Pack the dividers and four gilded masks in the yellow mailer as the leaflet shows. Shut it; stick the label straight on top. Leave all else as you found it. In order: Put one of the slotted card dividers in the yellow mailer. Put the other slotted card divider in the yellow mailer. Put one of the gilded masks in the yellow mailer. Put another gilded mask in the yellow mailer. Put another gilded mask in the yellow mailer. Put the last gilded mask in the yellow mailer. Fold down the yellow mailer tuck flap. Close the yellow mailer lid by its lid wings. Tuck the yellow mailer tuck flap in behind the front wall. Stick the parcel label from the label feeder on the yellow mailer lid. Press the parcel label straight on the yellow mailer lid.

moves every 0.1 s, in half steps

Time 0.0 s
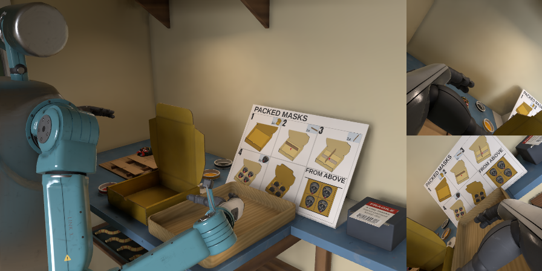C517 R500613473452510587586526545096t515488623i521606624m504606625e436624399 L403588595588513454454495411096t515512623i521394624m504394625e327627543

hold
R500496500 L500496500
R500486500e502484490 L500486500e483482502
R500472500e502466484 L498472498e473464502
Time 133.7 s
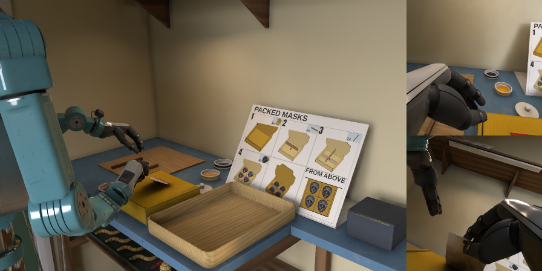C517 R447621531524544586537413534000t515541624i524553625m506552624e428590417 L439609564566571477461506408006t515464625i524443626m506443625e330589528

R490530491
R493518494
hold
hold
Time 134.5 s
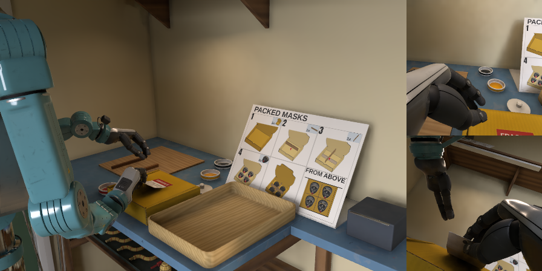C517 R446625530524544586537413534000t515541624i524553625m506552624e427590418 L447614557566571477462506408006t515464625i524443626m506443625e334589528

Rt500510497m500495498 L553534449e540498497
L550536450e542500485
L543536456e539500474
L535534463
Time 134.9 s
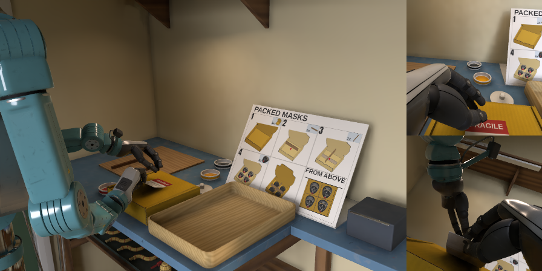C517 R446625530524544586537414534000t515542624i524553625m507552625e427590418 L457622547566571477462506408006t515464625i524443626m506443625e343589525

L523532472
L513534478
L505530487
L503522495
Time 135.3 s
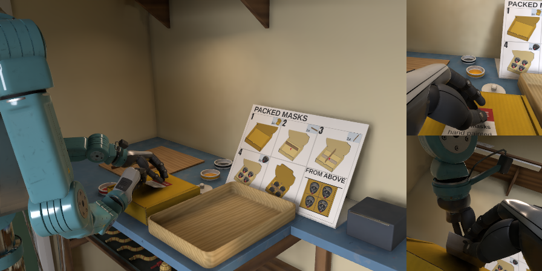C517 R446625530524544586537413534000t515542624i524553625m507552625e427590418 L461628542566571477461506408006t515464625i524443626m506443625e347589520

L500512500
Ri499495498m499493496
hold
hold
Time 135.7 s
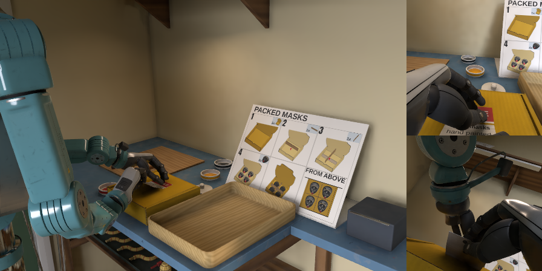C517 R446625530524544586537413534000t515542624i524553625m507552625e427590418 L461629542567571477461507408005t515464625i524443626m506444624e348589519

Rt500505498i499497499m499497498 Lm500498502
Rt500501500i499500500m500500501
Rt500499500i500501500m500501500 Lm501497502
Rt500498500i500502500m501502500
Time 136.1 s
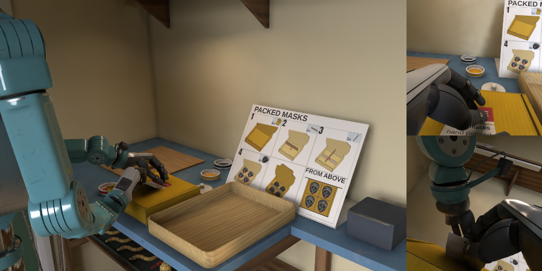C517 R446625530524544586537413534000t515541624i523553625m506553626e427590418 L461629542567571477461507408006t515464625i524443626m506444625e347589519

Rt500498500i500503500m500503500
Rt500497500i500503500m500503500
Rt500490500i500508500m500509500 Lm500496502
Rt501488500i500508500m500509500
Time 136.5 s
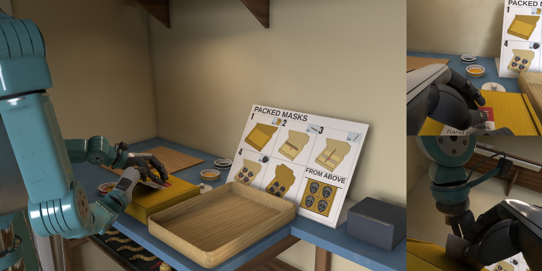C517 R445625530524544586537413534006t515537624i523557625m507557625e427590418 L461629542567571477462507408006t515464625i524443626m507444625e347589519

Rt501488500
Rt501492500
Rt501495500 Lm499495503
Rt501498500
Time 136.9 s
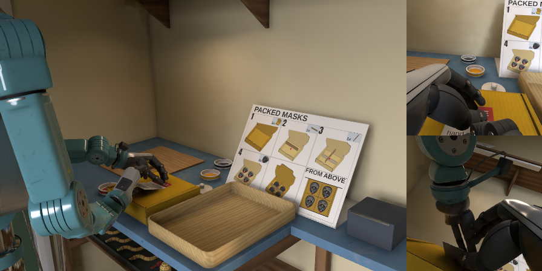C517 R446625530524544586537413534025t515524624i523564625m507564625e427590418 L461629542567571477461507408006t515464625i524443626m506444625e347589519

Rt501500500
Rt501502500 L500508500
R495500495
R487502487t501503500
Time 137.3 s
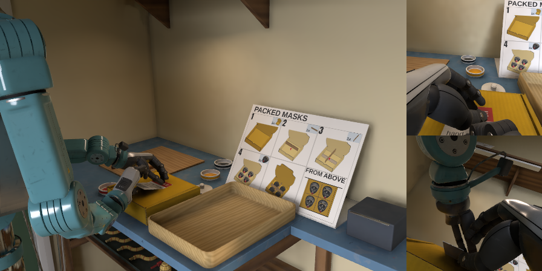C517 R445625530524544586537413534024t514525624i523564625m507565625e427590418 L461629542567571477461507408006t515464625i524443626m506444625e347589519

R480502481t502503500 Lm501494503
R476500478t502503500
R477500476502500500500t501503500
R478502479 Lm501493503
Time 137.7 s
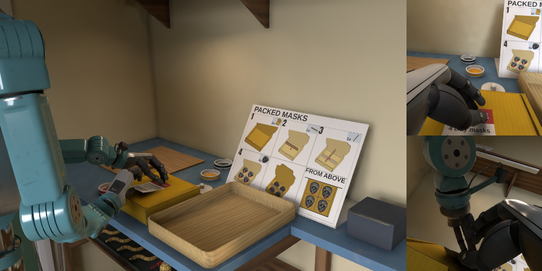C517 R441625525524544586537413534021t516528624i523564625m507565625e425590414 L461629542567571477461507408006t515464625i524443626m506443625e347589519

R485500486 Lm500493502
R493500494
Rt499500500
hold
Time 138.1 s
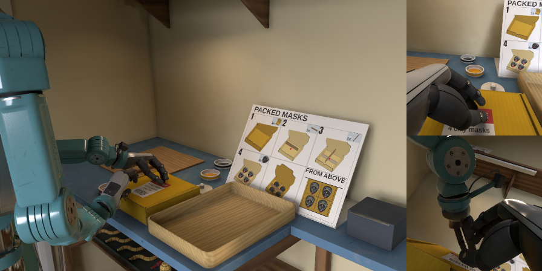C517 R439625523524544587537413533020t516529624i523564625m507565625e424590412 L461629542567571477461507408006t515464625i524443626m506442625e348589519

hold
R500500500
R499498494t500497500i500504500m500503500
R500486457t500491500i500509500m500508500
R502472418498500502500t500486500i500514500m500514500e514480413 L494508499
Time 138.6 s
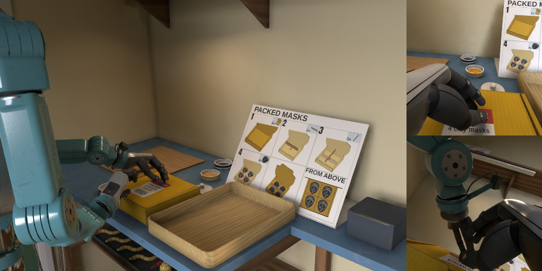C517 R439624520524544587537413533026t515526624i523567625m507568625e424589408 L461629542567571477461506408006t515464625i524443626m506442625e348589519

R514460403496502507500t500488500i500512500e516468395 L474508480
R528454412496504516500 L450510458m500496503
R543448428494506525500 L434512446
R555446441492510533500 L435512442m499505500e437508455
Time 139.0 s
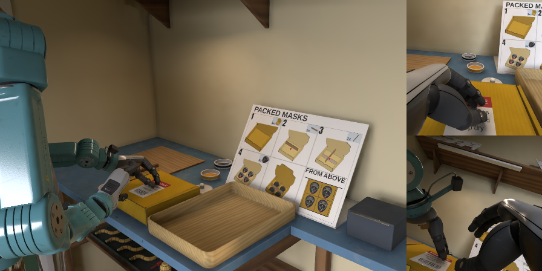C517 R444615502521550584547419536049t515515624i523579625m507579625e426581387 L453629535567570477462507408011t515464625i524443626m508433629e339591513

R562444446494512536500 L455514438m499508498e453502454
R563446449494512536500 L477512441498500502500m499509497
R561446448492510533500e485462449 L510512467m498510497
R556448451493510531500e526454451 L539510499m498509497e540500513
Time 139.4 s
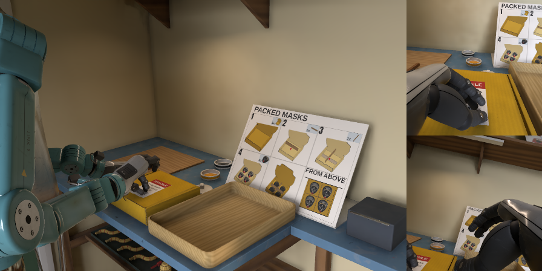C517 R457604490513559580568436536050t515514624i523579625m507579625e423573375 L448629525568570477462507408007t515464625i524443626m507441626e334591505

R536466469497506522500e540464468 L557508528m499506498e557498548
R517488489e521484488 L563506547e563494558
R504498501500502502500 L558504559m500495502e562488553
R500500502 L550502561m500492504e555486554
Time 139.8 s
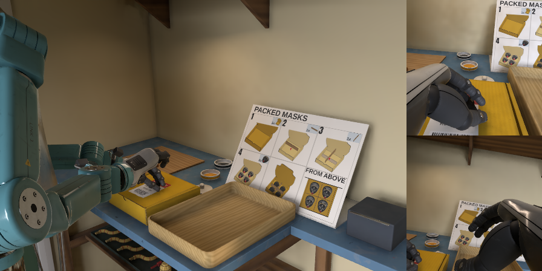C517 R461599486509562578575444535050t515514624i523579625m507579625e429568370 L460630533567570477461506408002t515464625i524443626m506451621e346590515

R500502500 L516502563m501490505e518488564
L475504564m501490505e475496562
L443506542m501491504e446504539
L434508510m501492503
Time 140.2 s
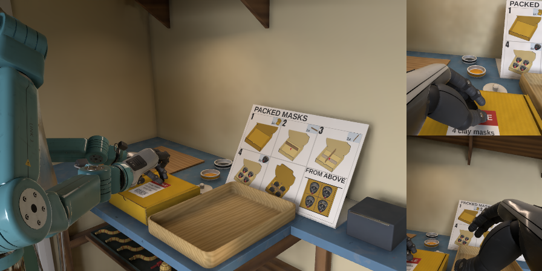C517 R461599486510562578575444535050t515514624i523579625m507579625e428569370 L458629544567570477461507408007t515464625i524443626m507442625e344589526

L434510477m500495502
L434510456m499499501
L432512445m499503500
L435512442m499505499e438502459
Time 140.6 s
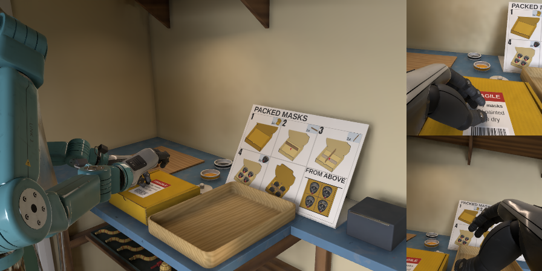C517 R461599486510562578575444535050t515514624i523579625m507579625e428569370 L445629537568570477462507408010t515464625i524443626m507435628e331591520

L454512459m499507498
L478510481m498508497
L493510494m498508497
Lm499507497
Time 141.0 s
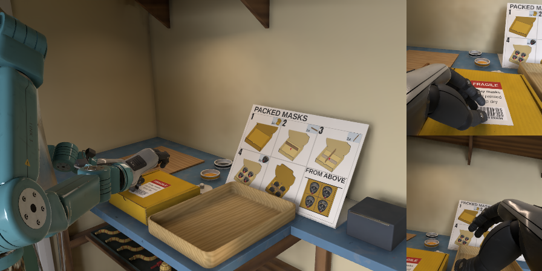C517 R461599486510562578575444535050t515514624i523579625m507579625e428568370 L440629532568570477462507408008t515464625i524443626m506440626e325590516

Lm499507498
L493500496t500504500i500496500m499502498
L486474497t500509500i500490500m499493499
L476444505t500514500i500486500m499486499
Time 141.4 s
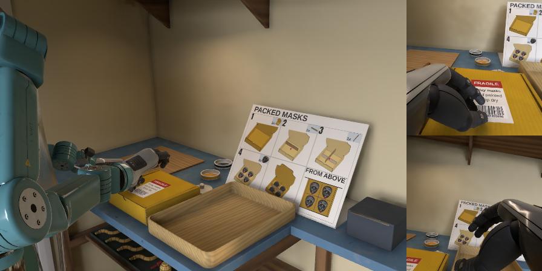C517 R461599486510562578575444535050t515514624i523579625m507579625e428568370 L439628531567571477462506408012t515467625i524439626m505442624e324590516

L464422523t500517500i500483500m501480501
L452414538t500514499i500487499m501484501e454484557
L448412546m501490501
L448412550i500497500
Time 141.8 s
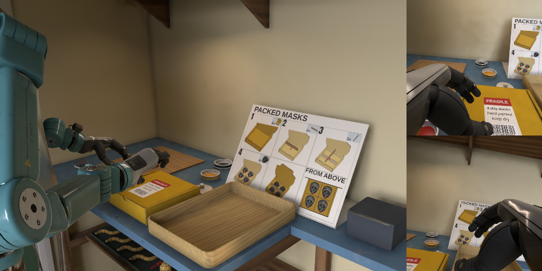C517 R461599486510562578575444535050t515514624i523579625m507579625e428569370 L429610538567571477462506408047t515484624i524422625m506422625e315587526

L448412550
L456426539
L477458521
hold
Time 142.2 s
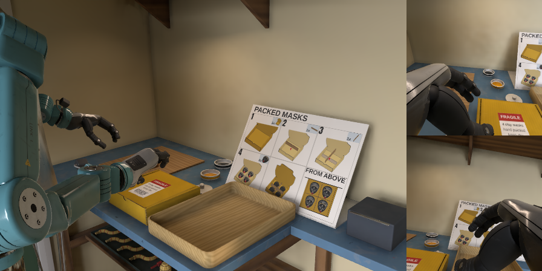C517 R461599486510562578575444535050t515514624i523579625m507579625e428568370 L421596546567571477462506408050t515486624i524421626m506421625e308582536

hold
L500500500
hold
hold
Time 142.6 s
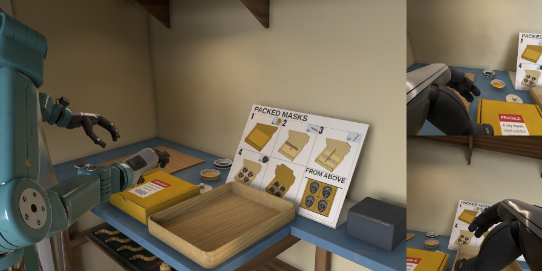C517 R461599486510562578575444535050t515514624i523579625m507579625e428569370 L421596546567571477462506408050t515486624i524421626m506421625e308582536

hold
hold
hold
hold
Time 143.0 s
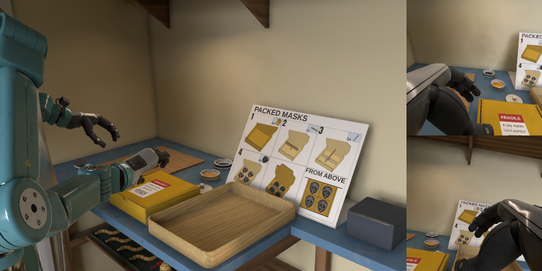C517 R461599486510562578575444535050t515514624i523579625m507579625e428569370 L421596546567571477462506408050t515486624i524421626m506421625e308582536

hold
hold
hold
hold
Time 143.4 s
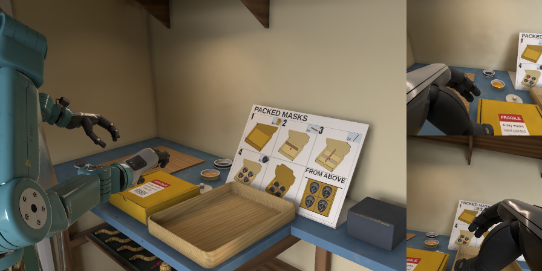C517 R461599486510562578575444535050t515514624i523579625m507579625e428569370 L421596546567571477462506408050t515486624i524421626m506421625e308582536

done
